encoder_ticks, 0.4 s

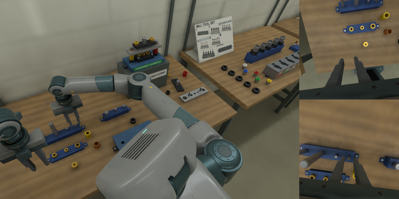R joints 87 -1 -88 67 -94 91 -112, 662 97 71, 0 0 -100, 0 -100 0, 29. L joints 112 56 -101 133 104 -88 75, 440 262 178, 0 0 -100, 0 -100 0, 33. Torso joints 694. Base. Camera -12 88 862, 57 -39 -72, -52 -85 5
3040,2042,1048,2812,981,3080,769,29,3328,2687,901,3557,3236,1051,2902,33,694,0,0,2048

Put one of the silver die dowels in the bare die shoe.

3020,2039,1035,2802,968,3061,763,29,3328,2687,901,3557,3236,1051,2903,33,694,0,0,2048
